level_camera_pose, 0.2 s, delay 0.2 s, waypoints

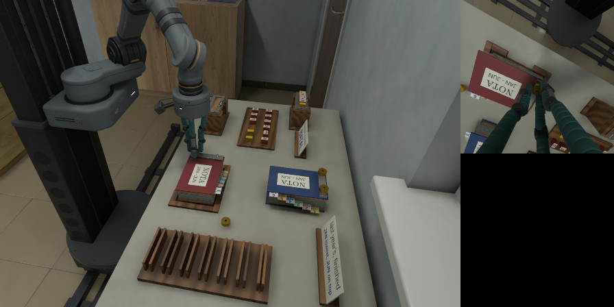R -99 574 744, 0 100 0, -87 0 50, 23. Base. Camera 655, 1 62 78, 100 -2 0
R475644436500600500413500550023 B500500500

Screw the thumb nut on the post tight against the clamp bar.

R475644436500600500483500598013
